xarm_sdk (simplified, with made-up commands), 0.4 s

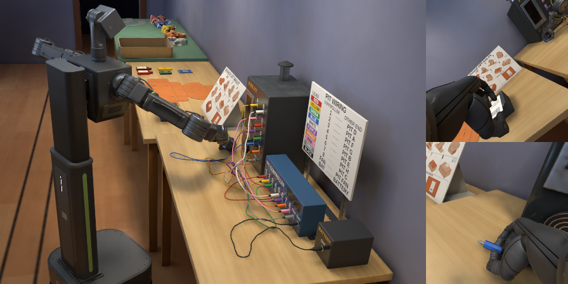R 566 -284 -2, 13 48 -87, 97 -24 1, 3, tips 15 26 90, 15 48 92, 5 36 57, -8 34 51, -18 33 46. L 401 299 161, 30 -17 -94, -81 47 -34, 13, tips 14 -21 90, 14 -58 91, 5 -36 62, -8 -34 56, -18 -33 50. Base. Camera -935 -1722 994, 64 65 -42, 73 -68 5
right.set_servo_cartesian([566.2, -284.2, -2.0, 179.5, -29.8, 76.2])
right.set_gripper_position(35)
right.move_thumb(14.9, 26.2, 90.2)
right.move_index(15.3, 47.9, 91.7)
right.move_middle(5.5, 36.4, 57.4)
right.move_ring(-8.2, 34.2, 51.3)
right.move_little(-17.6, 33.5, 46.1)
left.set_servo_cartesian([401.0, 299.4, 160.5, -159.9, -0.1, -120.2])
left.set_gripper_position(141)
left.move_thumb(14.2, -21.0, 90.4)
left.move_index(14.3, -57.8, 91.3)
left.move_middle(5.0, -36.2, 62.3)
left.move_ring(-8.2, -33.7, 55.6)
left.move_little(-18.0, -32.8, 50.1)
base.move(0.0, 0.0, 0.0)

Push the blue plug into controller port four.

right.set_servo_cartesian([560.7, -278.0, 27.5, 180.6, -30.3, 71.0])
right.set_gripper_position(2)
right.move_thumb(14.9, 34.2, 87.2)
right.move_index(16.3, 39.9, 87.7)
right.move_middle(5.5, 36.4, 54.4)
right.move_ring(-8.2, 35.2, 49.3)
right.move_little(-17.6, 33.5, 44.1)
left.set_gripper_position(143)
left.move_index(13.7, -57.4, 91.1)
left.move_middle(5.0, -36.2, 62.4)
left.move_ring(-8.2, -34.0, 55.0)
left.move_little(-18.3, -33.2, 49.3)
base.move(0.0, 0.1, 0.0)
